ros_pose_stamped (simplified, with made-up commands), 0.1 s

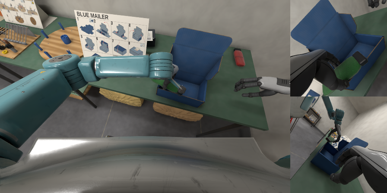R 357 -432 954, 20 32 -93, 43 82 38, 33, tips 15 23 124, 21 71 125, 4 71 125. L 418 -110 939, 0 1 -100, -85 52 1, 50, tips 16 -13 124, 22 -78 125, 5 -79 126. Base. Head 0 63. Camera 123 0 1368, 45 0 -89, 0 -100 0
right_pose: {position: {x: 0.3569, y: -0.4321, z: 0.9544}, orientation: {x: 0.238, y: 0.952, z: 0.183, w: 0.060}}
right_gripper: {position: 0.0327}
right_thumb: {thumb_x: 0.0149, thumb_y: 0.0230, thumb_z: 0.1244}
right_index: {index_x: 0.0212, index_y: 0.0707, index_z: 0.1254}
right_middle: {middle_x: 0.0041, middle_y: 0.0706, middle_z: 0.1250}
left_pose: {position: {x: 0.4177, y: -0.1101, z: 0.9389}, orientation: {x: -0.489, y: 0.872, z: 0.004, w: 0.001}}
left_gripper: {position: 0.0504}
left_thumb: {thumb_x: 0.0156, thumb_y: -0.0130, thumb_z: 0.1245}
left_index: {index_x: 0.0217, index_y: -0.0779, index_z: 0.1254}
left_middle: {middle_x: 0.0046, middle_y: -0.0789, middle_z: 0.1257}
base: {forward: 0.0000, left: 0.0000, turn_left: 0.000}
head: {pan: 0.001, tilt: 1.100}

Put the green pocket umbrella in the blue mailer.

right_pose: {position: {x: 0.3569, y: -0.4320, z: 0.9546}, orientation: {x: 0.238, y: 0.952, z: 0.183, w: 0.061}}
right_gripper: {position: 0.0329}
right_thumb: {thumb_x: 0.0150, thumb_y: 0.0229, thumb_z: 0.1244}
right_index: {index_x: 0.0209, index_y: 0.0710, index_z: 0.1257}
right_middle: {middle_x: 0.0041, middle_y: 0.0707, middle_z: 0.1250}
left_pose: {position: {x: 0.4169, y: -0.1651, z: 0.9369}, orientation: {x: -0.512, y: 0.859, z: 0.002, w: 0.005}}
left_gripper: {position: 0.0356}
left_thumb: {thumb_x: 0.0172, thumb_y: -0.0379, thumb_z: 0.1197}
left_index: {index_x: 0.0203, index_y: -0.0617, index_z: 0.1225}
left_middle: {middle_x: 0.0048, middle_y: -0.0689, middle_z: 0.1236}
base: {forward: 0.0000, left: -0.0001, turn_left: 0.000}
head: {pan: 0.000, tilt: 1.099}
